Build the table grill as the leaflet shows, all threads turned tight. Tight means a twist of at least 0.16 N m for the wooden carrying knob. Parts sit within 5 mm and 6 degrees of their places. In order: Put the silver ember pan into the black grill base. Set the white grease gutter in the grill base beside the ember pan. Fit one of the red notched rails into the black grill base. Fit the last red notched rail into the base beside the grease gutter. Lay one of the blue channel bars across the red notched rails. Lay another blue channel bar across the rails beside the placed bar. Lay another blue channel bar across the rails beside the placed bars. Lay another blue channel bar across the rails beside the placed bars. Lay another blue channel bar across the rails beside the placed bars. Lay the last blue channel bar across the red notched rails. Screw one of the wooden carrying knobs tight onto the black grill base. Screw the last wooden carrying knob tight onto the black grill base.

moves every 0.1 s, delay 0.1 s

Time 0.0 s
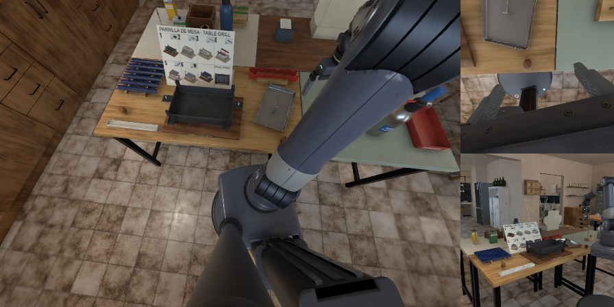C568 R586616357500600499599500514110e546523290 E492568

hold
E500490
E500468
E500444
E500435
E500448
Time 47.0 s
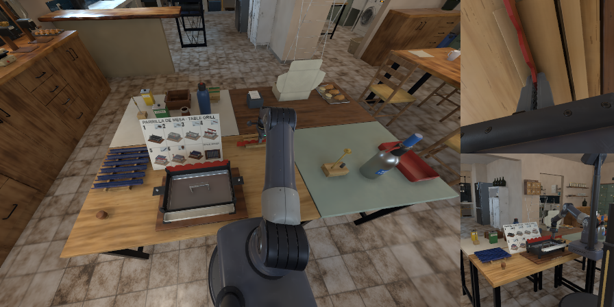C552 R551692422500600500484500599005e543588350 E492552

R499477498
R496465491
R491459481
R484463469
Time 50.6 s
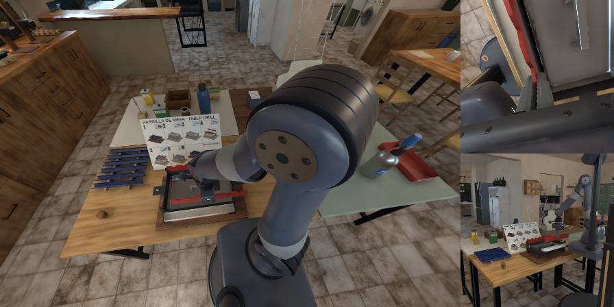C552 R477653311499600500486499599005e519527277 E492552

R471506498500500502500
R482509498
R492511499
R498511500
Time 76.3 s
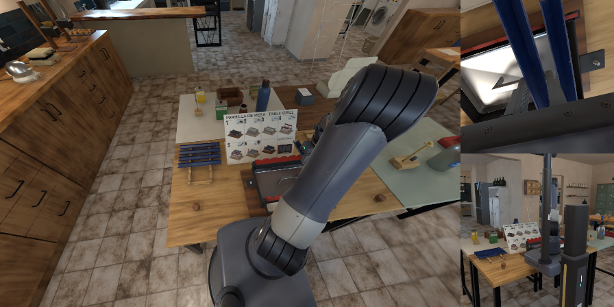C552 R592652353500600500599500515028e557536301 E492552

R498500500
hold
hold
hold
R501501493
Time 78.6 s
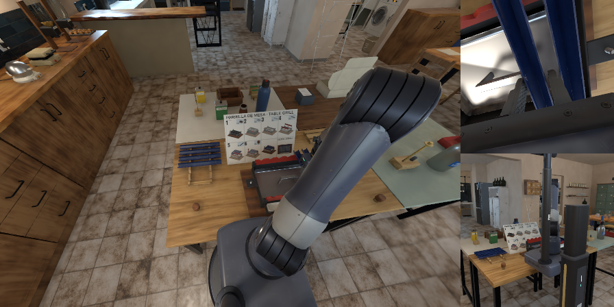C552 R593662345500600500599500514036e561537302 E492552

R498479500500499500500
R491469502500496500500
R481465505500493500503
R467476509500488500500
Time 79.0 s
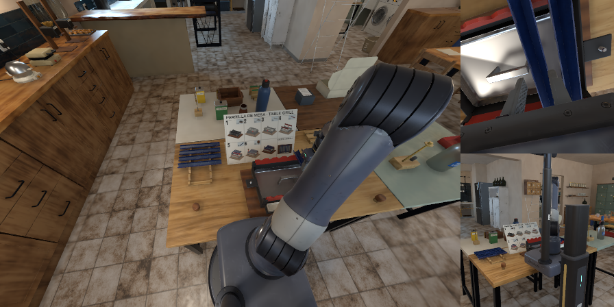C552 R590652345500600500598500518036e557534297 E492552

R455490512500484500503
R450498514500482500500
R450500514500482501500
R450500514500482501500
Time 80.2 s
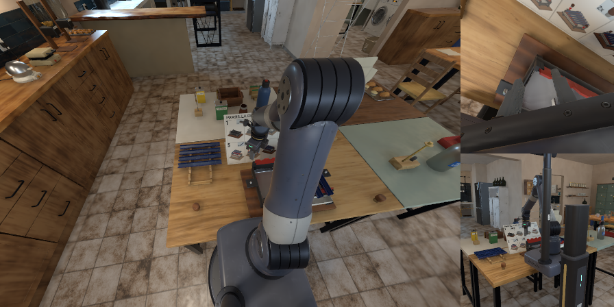C552 R529652364501600499556500583044e533533302 E492552

R454523513501483500500
R457525513500484501500
R457527513500484501500
R456527512500484501500
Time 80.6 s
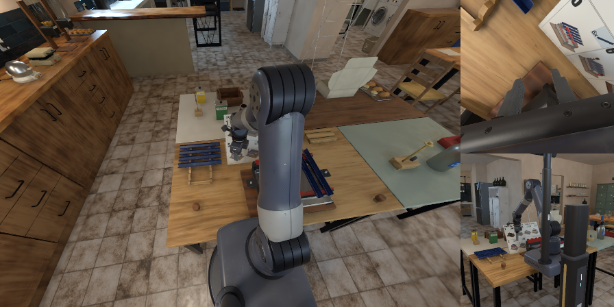C552 R509662370501600499534500594044e523539313 E492552

R457526512500484501500
R457526512500484500500
R458526512501484500500
R460525512501485501500
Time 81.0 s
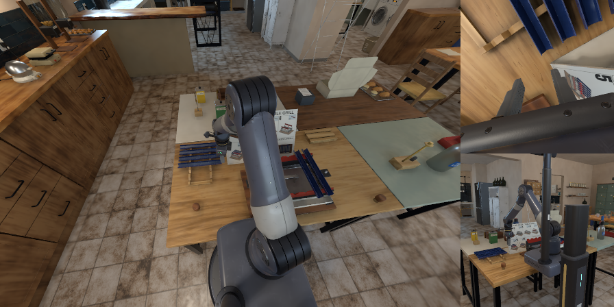C552 R490674375501600499509501600044e511550323 E492552

R463523511500486501500
R471518508500489501500
R481511505500493501500
R491505502501496500500
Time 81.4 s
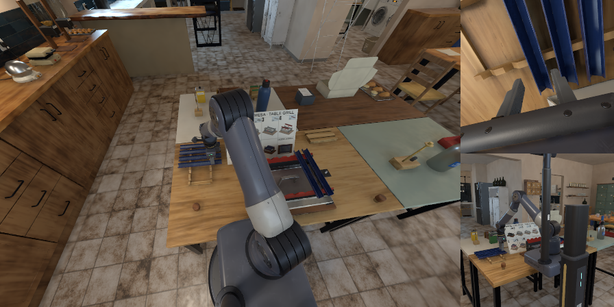C552 R475684380501600499491501600044e501561329 E492552

hold
R501499499
hold
hold
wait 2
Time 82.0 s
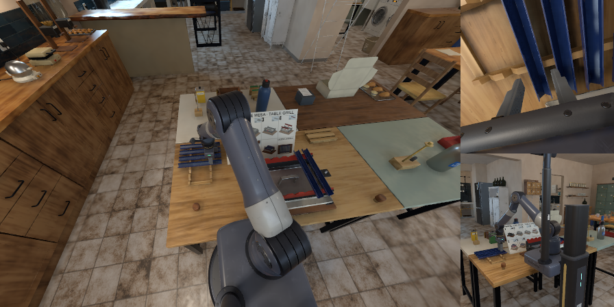C552 R474684380501600500488500599044e499562330 E492552

R502498499
hold
R502499499
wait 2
R492500498
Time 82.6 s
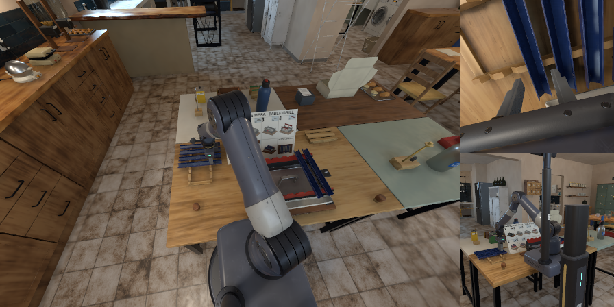C552 R474684380501600500488500599044e500562329 E492552

R482501497500500500497
R471503496
R466505495500500501500
R471510495
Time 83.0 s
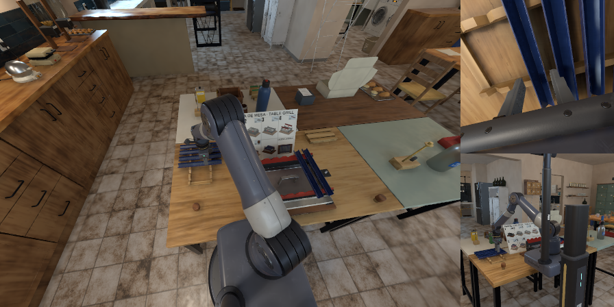C552 R465686379501600500488500599041e495564329 E492552

R480515497500500500497
R490517498
R497516499
R500509499500500501500
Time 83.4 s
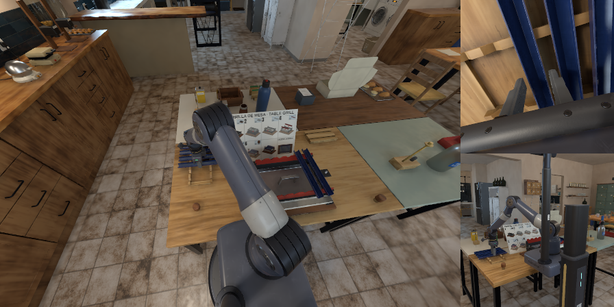C552 R457691378501600500488501599038e489571330 E492552

hold
hold
R501499500500500500462
R501499500
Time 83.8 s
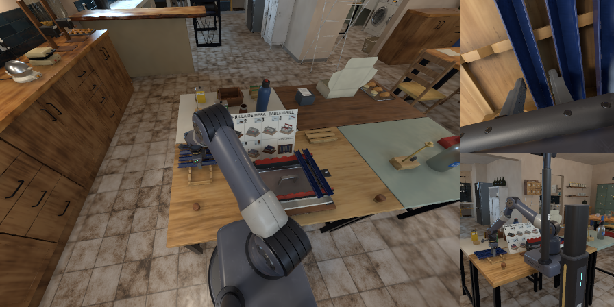C552 R457694378501600499489501599038e489572330 E492552

hold
hold
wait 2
R501489499
R503478499500501500500
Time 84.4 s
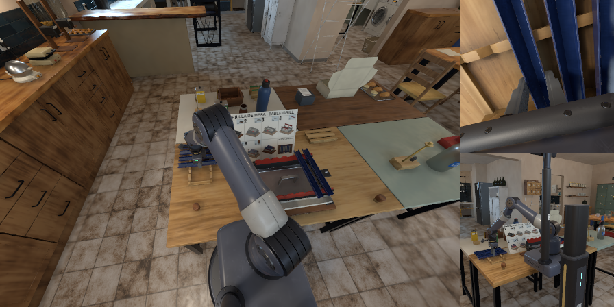C552 R457694378501600499489501599028e489573330 E492552

R509466498500503501500
R517460496500506501500
R530463493500510500500
R542470491500514499500
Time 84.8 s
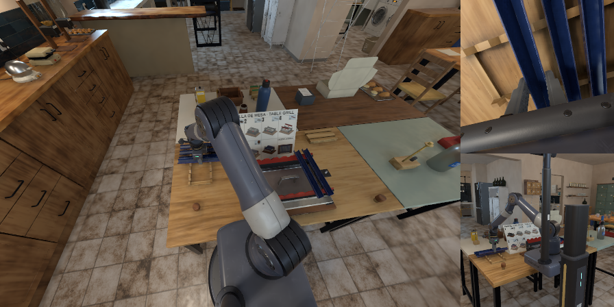C552 R460682377500600499493501600028e493563326 E492552

R547474490500516500500
R546475490500516500500
R547474490500517500500
R547474490500517499500
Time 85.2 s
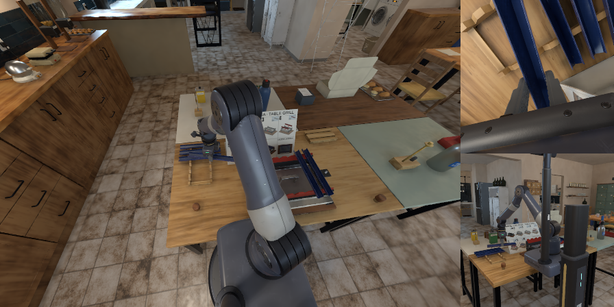C552 R479670373500600500516500599028e505550320 E492552

R546475490500516499500
R547476490500516500500
R548478490500517500500
R549482490500517500500
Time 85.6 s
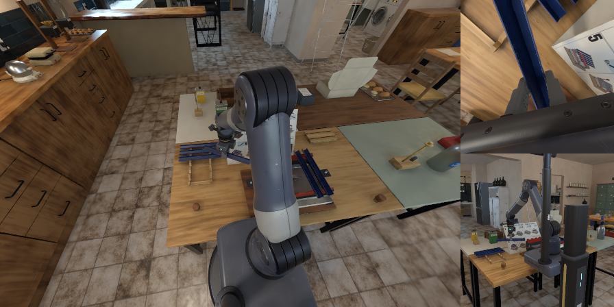C552 R499659369500600500540500592028e518540312 E492552

R550486489500517500500
R551489489500518500500
R551493489500518499500
R552496489499518499500
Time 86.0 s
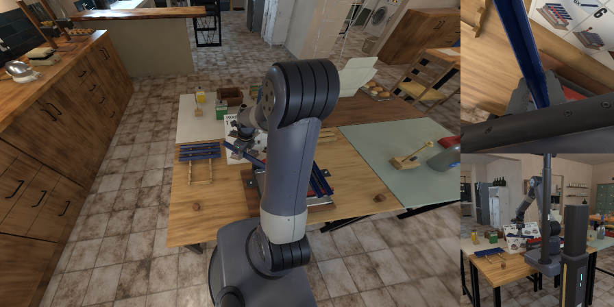C552 R520653365499600500562500578028e528534305 E492552

R552498490500518500500
R552499490500518500500
R551499490500518499500
R552499490500519499500
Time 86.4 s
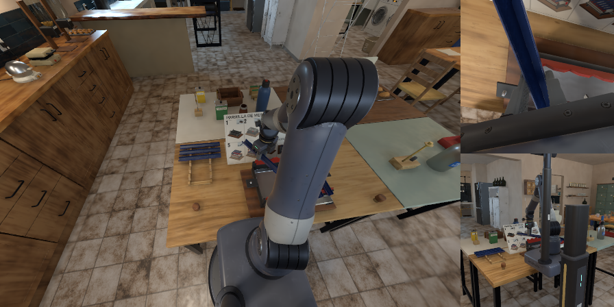C552 R542652360499600500581501558028e537532301 E492552

R551500489500518499500
R551500489500518500500
R549500490500517500500
R545499491500516499500
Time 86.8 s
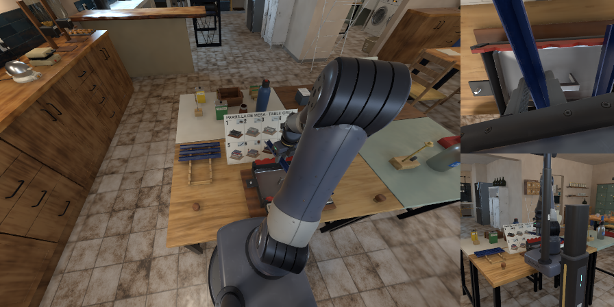C552 R564652355499600500594500534028e545532299 E492552

R536499493500512499500
R525499496500508500500
R512499498500504500500
hold
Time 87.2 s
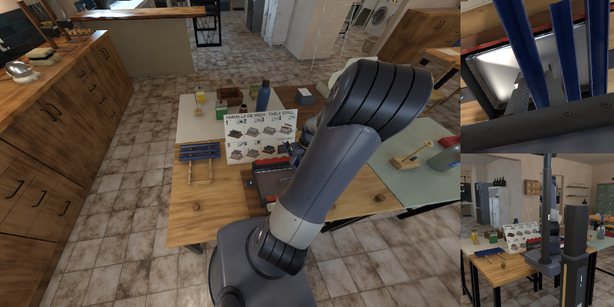C552 R579652352499600500599500516028e551533299 E492552

hold
hold
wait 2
R499500500
R498500500
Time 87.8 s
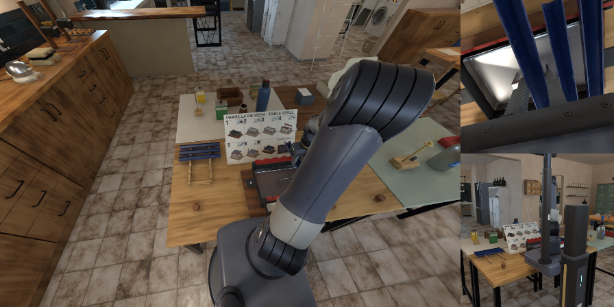C552 R580652352500600500599500514028e552533299 E492552

hold
hold
hold
R501501493
R503503485
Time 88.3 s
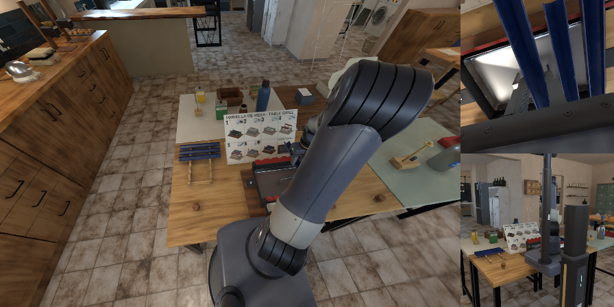C552 R580652352500600500599500515028e552533299 E492552

R503507481
R503510482
R502512488
R501514493
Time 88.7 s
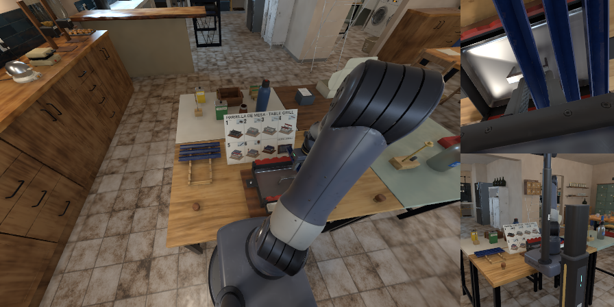C552 R581656345500600501599500514028e552533297 E492552

R501514497499500499500
R500512498
R499506500
R500502500
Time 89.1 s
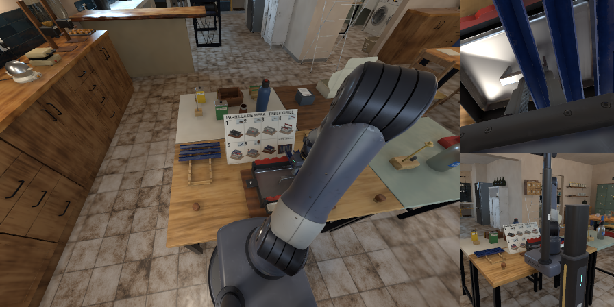C552 R581662343500600500599500515028e555535300 E492552

hold
hold
R500502500501500500510
R500502500501500500508
hold
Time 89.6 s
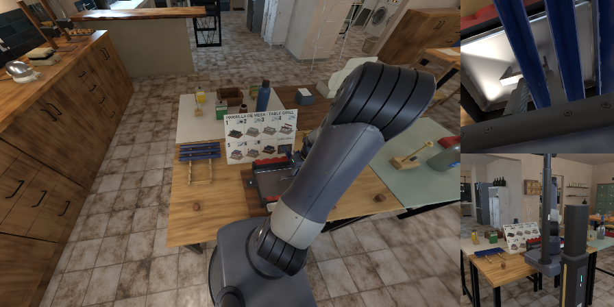C552 R581662343500600500599500515035e555535300 E492552

hold
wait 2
R500490500
R499478500
R491468503500497500500
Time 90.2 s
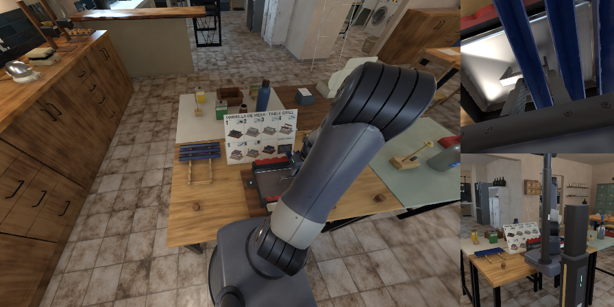C552 R581661343500600500599500515036e554534299 E492552

R480466508499492500503
R467476514499487500500
R457490519500483500500
R454499520500481501500
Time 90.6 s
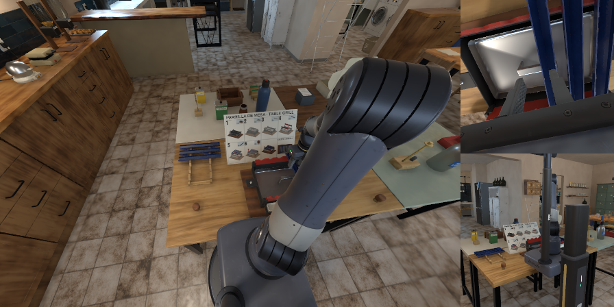C552 R573648347501600500597499525039e547530292 E492552

R454500520500481501500
R454500520500481501500
R453500520500481500503
R452500520500481500500
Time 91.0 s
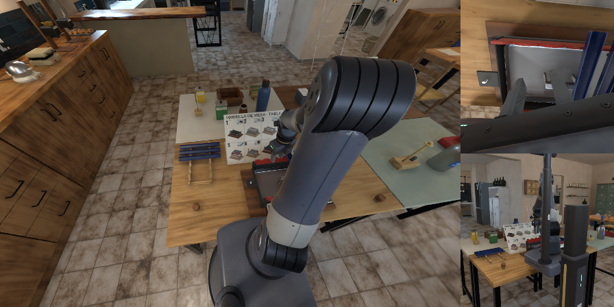C552 R556648355500600500588500548039e540531296 E492552

R452500520500481501504
R453500520500481501500
R455500520500481501500
R454500520501481501500
